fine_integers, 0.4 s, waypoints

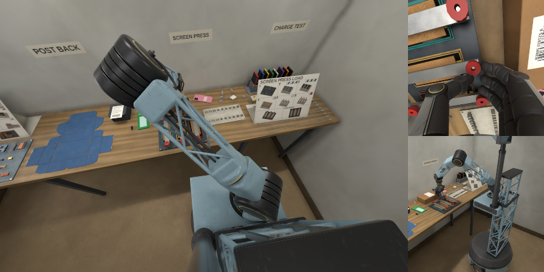R 666 257 55, -1 -4 -100, 98 -19 0, 12, tips 0 -16 173, 30 18 177, 0 19 177, -30 17 176. Base. Camera 8 196 805, 52 -7 -85, -14 -99 0
66650,25742,5461,24058,19756,-505,1216,0,-1646,17309,3034,1796,17698,0,1899,17662,-3034,1676,17633,0,0,0

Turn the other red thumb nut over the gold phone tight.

66409,25967,6798,24056,19788,-443,2877,0,-2757,17562,3034,2595,17798,0,2454,17764,-3034,2543,17779,-7,0,-10
